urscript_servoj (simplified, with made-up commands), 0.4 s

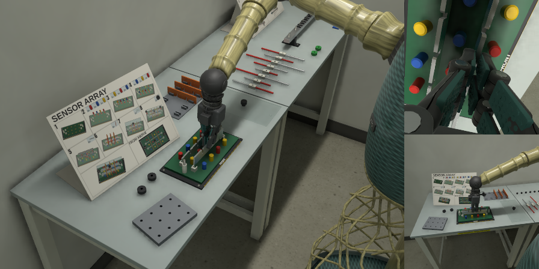R joints 102 38 63 111 92 65 3, 683 -91 81, 3 6 -100, -93 38 0, 5. Torso joints 709. Camera 549 1049 1058, 11 -76 -64, -99 -15 1
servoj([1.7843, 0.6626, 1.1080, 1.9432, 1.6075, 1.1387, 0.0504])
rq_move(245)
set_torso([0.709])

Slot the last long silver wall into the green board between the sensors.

servoj([1.7758, 0.6596, 1.0993, 1.9399, 1.5989, 1.1323, 0.0565])
rq_move(255)
